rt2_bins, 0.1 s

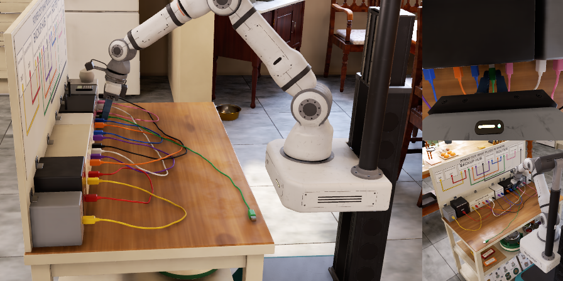R 681 -208 811, 28 1 -96, 3 -100 0, 14. Base. Camera 555 1654 1471, -11 -92 -37, -99 11 3

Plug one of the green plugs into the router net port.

0 132 128 128 128 128 128 255 128 128 128
